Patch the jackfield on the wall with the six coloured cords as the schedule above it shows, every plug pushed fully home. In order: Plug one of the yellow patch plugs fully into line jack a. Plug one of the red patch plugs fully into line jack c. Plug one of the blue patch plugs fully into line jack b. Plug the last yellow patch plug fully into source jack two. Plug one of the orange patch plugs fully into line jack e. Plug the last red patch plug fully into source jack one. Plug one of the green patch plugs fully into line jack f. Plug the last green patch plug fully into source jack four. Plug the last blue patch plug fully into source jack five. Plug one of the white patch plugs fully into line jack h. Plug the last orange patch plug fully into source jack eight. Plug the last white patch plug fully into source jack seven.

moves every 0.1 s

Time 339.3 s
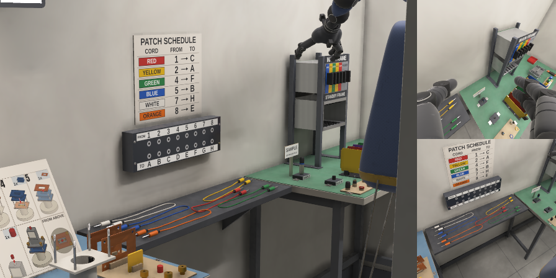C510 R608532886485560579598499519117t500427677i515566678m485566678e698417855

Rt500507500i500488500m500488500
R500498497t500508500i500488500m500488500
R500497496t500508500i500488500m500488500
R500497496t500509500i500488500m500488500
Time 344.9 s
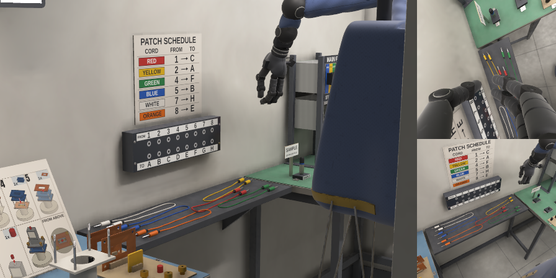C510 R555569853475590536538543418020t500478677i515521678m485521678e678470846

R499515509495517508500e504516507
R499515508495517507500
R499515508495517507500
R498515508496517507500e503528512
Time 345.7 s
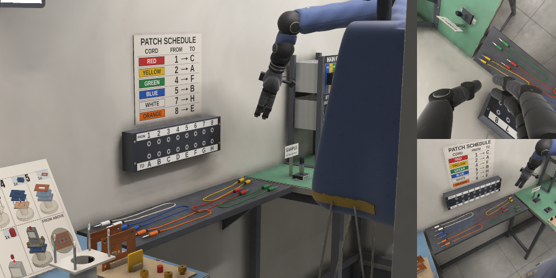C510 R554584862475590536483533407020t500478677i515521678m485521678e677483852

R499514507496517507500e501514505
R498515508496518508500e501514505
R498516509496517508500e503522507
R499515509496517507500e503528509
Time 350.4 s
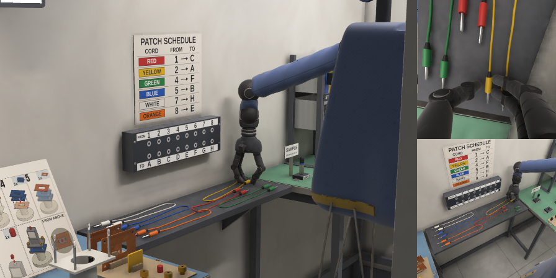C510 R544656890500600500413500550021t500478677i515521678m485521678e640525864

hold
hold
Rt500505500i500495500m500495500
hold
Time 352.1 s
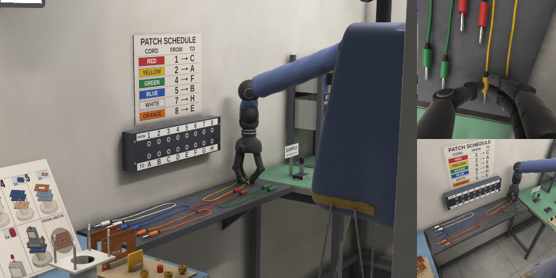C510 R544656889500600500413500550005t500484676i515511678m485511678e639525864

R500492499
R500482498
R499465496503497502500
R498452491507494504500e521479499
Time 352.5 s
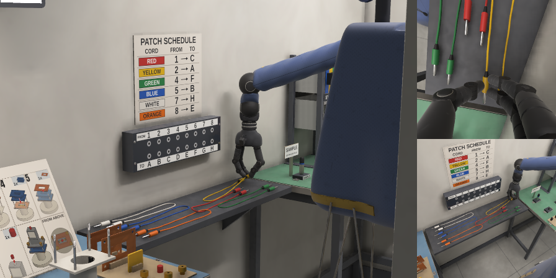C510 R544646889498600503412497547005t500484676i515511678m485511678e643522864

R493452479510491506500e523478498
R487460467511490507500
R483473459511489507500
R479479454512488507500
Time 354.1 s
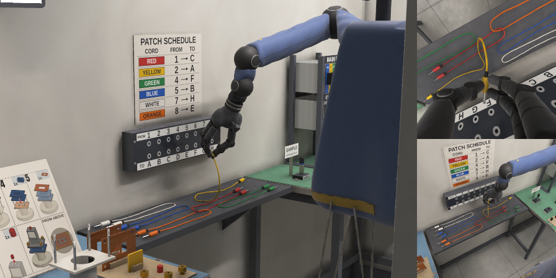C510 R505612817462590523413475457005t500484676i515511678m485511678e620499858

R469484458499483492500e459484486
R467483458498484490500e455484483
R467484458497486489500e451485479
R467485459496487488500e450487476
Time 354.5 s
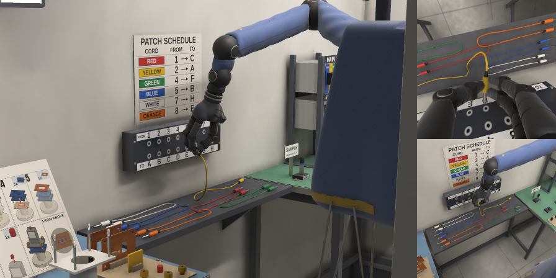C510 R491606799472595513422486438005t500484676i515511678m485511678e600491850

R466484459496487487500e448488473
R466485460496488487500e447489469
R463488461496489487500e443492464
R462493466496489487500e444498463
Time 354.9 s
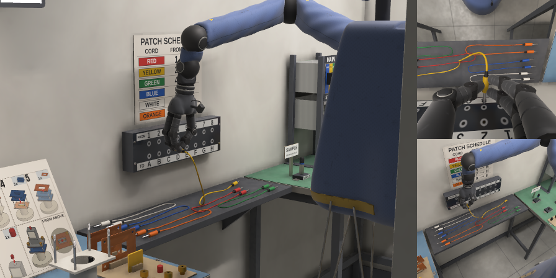C510 R476601783490599503433496426005t500484676i515511678m485511678e576485836

R465506479496491489500e452501466
R470517495498494493500e463497469
R480517504499497497500e477499480
R490510505e489505493
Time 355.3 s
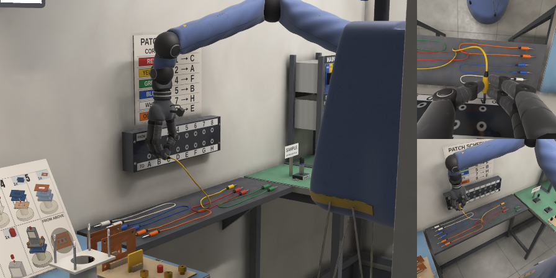C510 R465607781501600500439500421005t500484676i515511678m485511678e560484822

R497504503500500501500
hold
hold
hold
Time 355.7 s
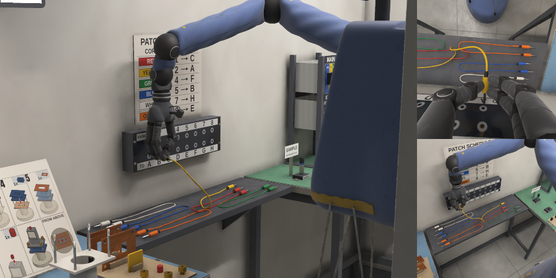C510 R465607781500600500439499421005t500484676i515511678m485511678e559485822

hold
hold
R501499499
hold
hold
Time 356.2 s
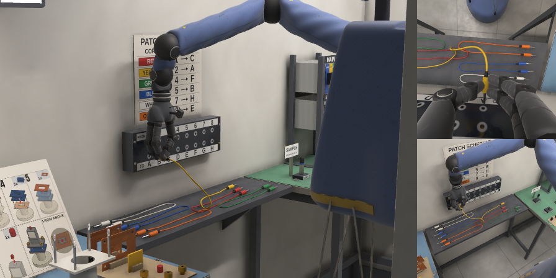C510 R465607781500600500439499421005t500484676i515511678m485511678e559485823

Rm500476488
hold
R500500500
R499501502500499500500
R498501503
R496500502
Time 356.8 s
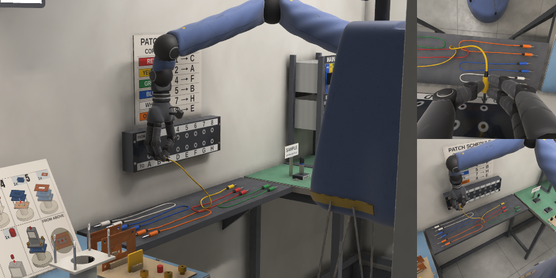C510 R464608783500600499439499420005t500484676i515511678m485511678e559486823

R496499502
R496498502
R496498502
R496499501
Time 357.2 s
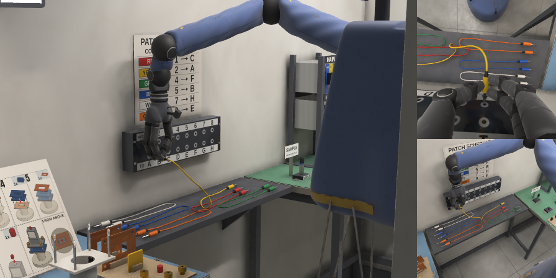C510 R462608784500600499439499420005t500484676i515511678m485511678e558486822

R496499501
R495499502
R495499503
R496500502
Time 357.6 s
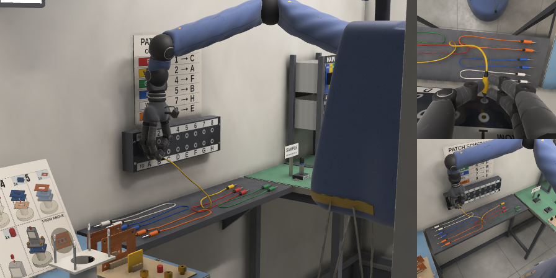C510 R460608786500600499439499420005t500484676i515511678m485511678e557486822

R496500502
R496499502
R495500503
R495500503
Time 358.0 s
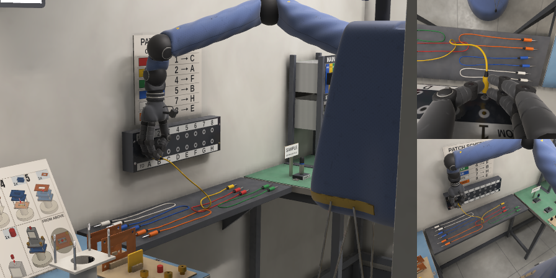C510 R459608787500600499440499420005t500484676i515511678m485511678e556487821

Rt500529485i500475487m500476487
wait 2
R499500500t500515494i500487495m500487495
R500500499t500501500i500499500m500500501
R501500498t500499500i500501500m500501500
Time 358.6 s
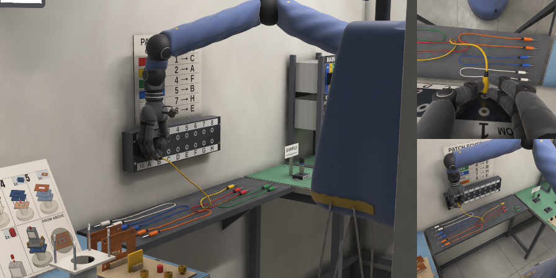C510 R458608787500600499440499420006t500483676i515512678m485512678e556487821

R502500498t500498500i500503500m500502500
R503501497t500497499i500503499m500503499
R503501496t500495500i500507500m500507500
R505500495t500494500i500507500m500508500
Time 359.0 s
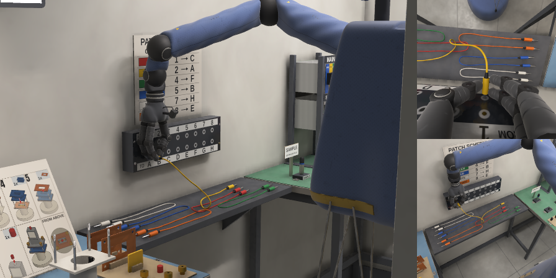C510 R459609787500600500439499420014t500480676i515516678m485516678e557487821

R507499495t500497500i500505500m500506500
R507500495501501499500t500501500i500502500m500502500
R506500495t500502500
R503500496
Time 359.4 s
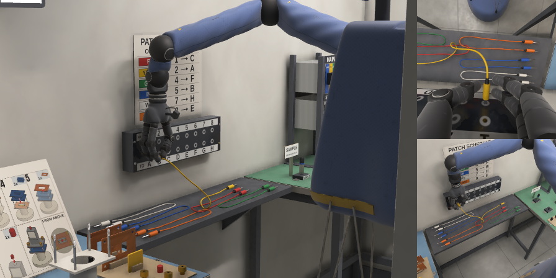C510 R462609785500600500439501421021t500478676i515521678m485521678e557487822

hold
hold
hold
Rt500504500i500495500m500496500
hold
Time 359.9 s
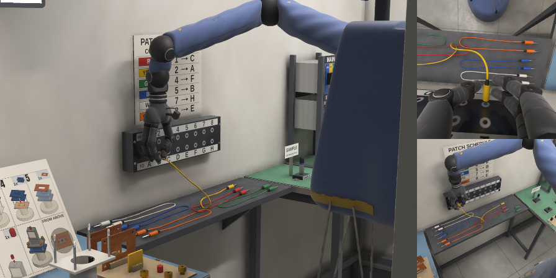C510 R462609785501600500439501421019t500479676i515520678m485520678e557487822

Rt500504500i500495500m500495500
Rt500504500i500495500m500495500
Rt500504500i500495500m500501500
Rt500499500i500495500m500501500
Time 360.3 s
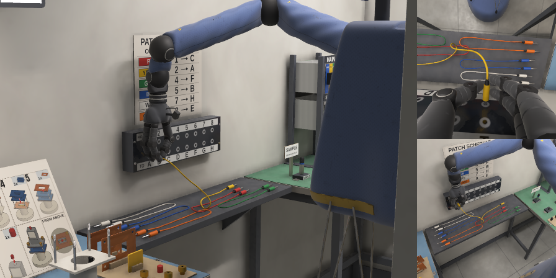C510 R462609785501600500439501421010t500483677i515514678m485517678e557487822

Ri500495500
Rt500511495i500492496m500490496
Rt500524489i500483491m500481492
Rt500528486i500480490m500478491
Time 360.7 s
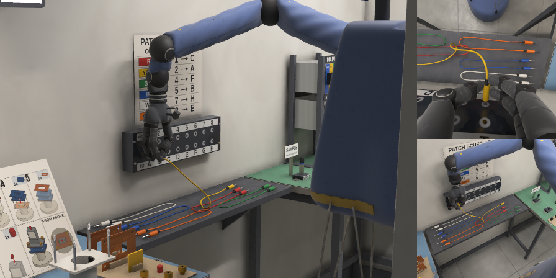C510 R462609785501600500439501421007t500484676i515512678m485515677e557487822

R500499499
R498499500t500526486i500480490
R496499501t500527486m500478491e497500497
R495499503t500529484i500477488m500476489
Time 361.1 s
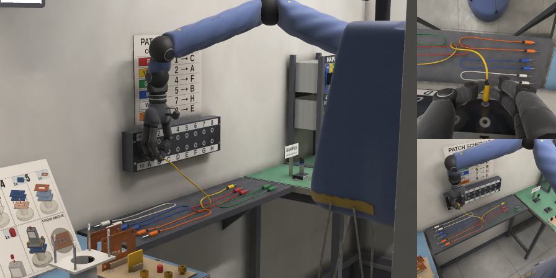C510 R461609785501600500439501421006t500485675i515512678m485515677e557487821

R495498503
hold
hold
hold
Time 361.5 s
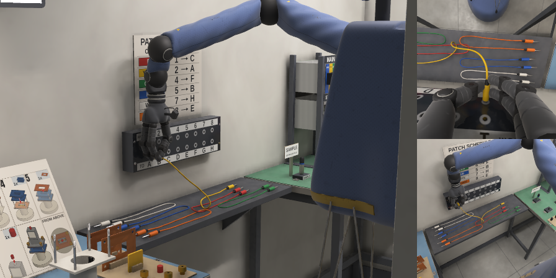C510 R461609786501600500439501421006t500485675i515512677m485515677e556487821

R497499501
R496499502
R495499503
R495499503
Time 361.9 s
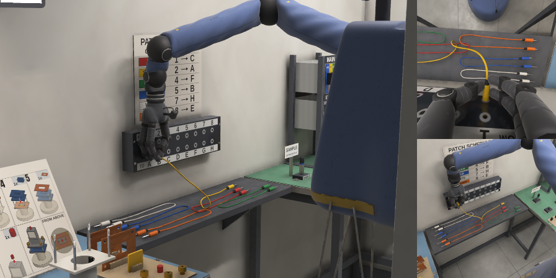C510 R460609787501600500439501421006t500485675i515512677m485515677e556487820

R495499503
R495499503
hold
R495499503
hold
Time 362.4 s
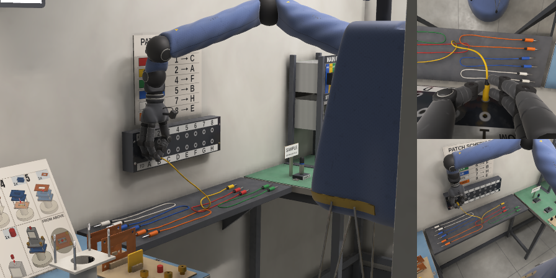C510 R459609787501600500439501421006t500485675i515512677m485515677e555487820

hold
R496499503t500526486i500480490m500479491
R497499502t500514493i500491495m500489495
R498499501t500498500i500504500m500502500
R499499500t500493501i500509501m500506501
R500499499t500492501i500510501m500506501
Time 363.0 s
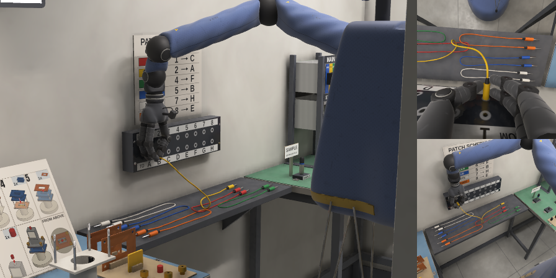C510 R459609787501600500439501421014t500481676i515517678m485519678e556487820

R503498497t500493502m500505501
R507492494t500497501i500503500m500502500
R511486493500501501500t500500501
R522481494501503504500t500501500i500499500
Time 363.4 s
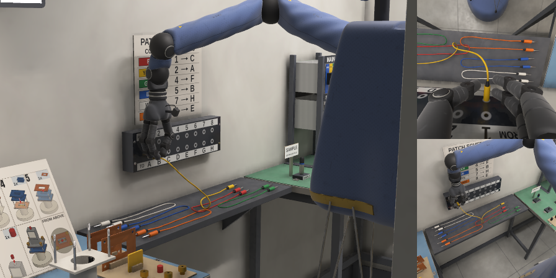C510 R462606785499600500438500422022t500477677i515522678m485521678e558485822

R532480499503505508500t500501499e536487524
R537489512504508511500e546492532
R537502523504511513500e551503537
R535510529504512514500e551512537
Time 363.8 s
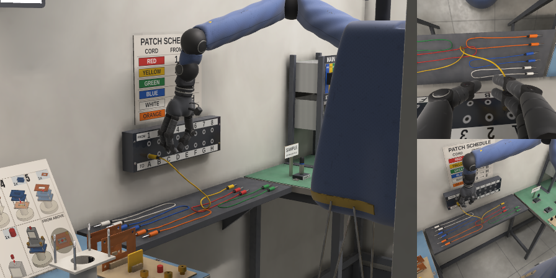C510 R477604792483598508429493430021t500478676i515521678m485521678e577482835

R533512530503513513500e550515534
R533513530503513513500e549517531
R532512529502514512500e548518528
R533512529501515512500e548520526
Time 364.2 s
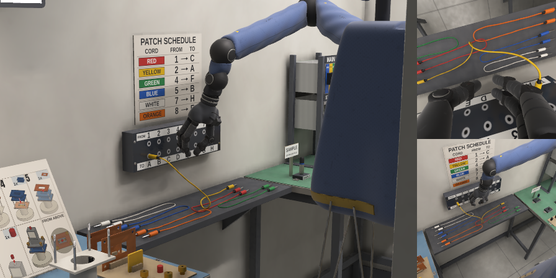C510 R491609806467593516418480446021t500478676i515521678m485521678e598488848

R533512530501516511500e548520524
R532513530499516508500e543519519
R531513530498517506500
R531512530497518504500
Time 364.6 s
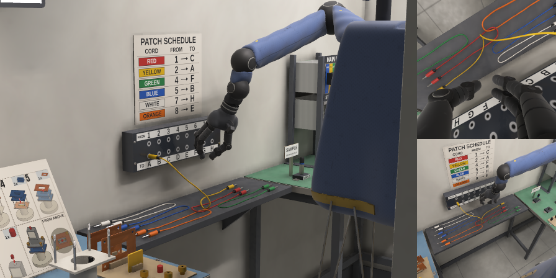C510 R505615820461589523411469468021t500478676i515521678m485521678e616495856

R532512530496518503500e538517512
R531511530496518503500e537515510
R531511531496519503500e535515508
R531512531495519502500e535515507
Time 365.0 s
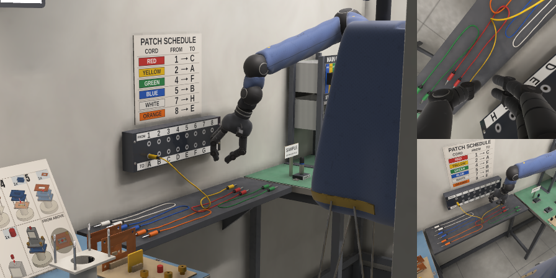C510 R518621834464589528407464495021t500478676i515521678m485521678e632501860

R530512530494518501500e535514506
R530511530494517500500e535515505
R531511531494517500500e533514503
R531512531493518500500e537515503
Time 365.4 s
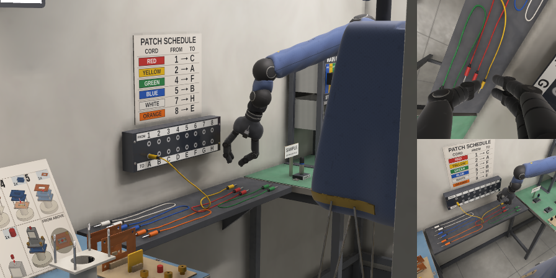C510 R532626847470591527410464523021t500478676i515521678m485521678e647507862

R530512530492517501500e535515501
R524514527492517502500
R518515522492516503500
R509513514493513503500
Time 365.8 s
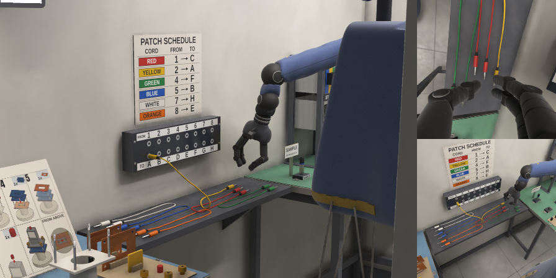C510 R541633858473594522420466549021t500478676i515521678m485521678e660513863

R501509505495509502500
R498504501498505501500
hold
R501499498
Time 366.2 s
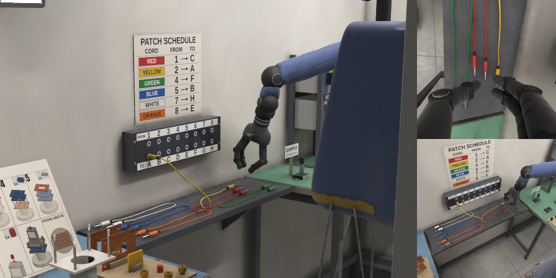C510 R541636859473594521423466555021t500478676i515521678m485521678e661515863

hold
hold
hold
hold
hold
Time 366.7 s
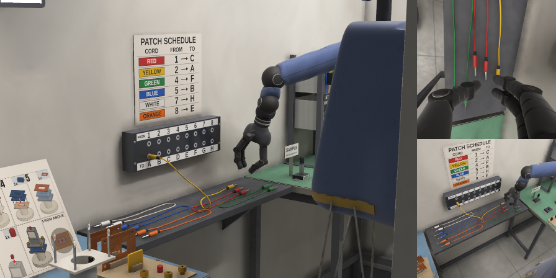C510 R541636859473594521423466555021t500478676i515521678m485521678e662515863

R491509499497499496500
R483521499493499491500e456500503
R479529499491499488500e443501502
R480529500491499487500
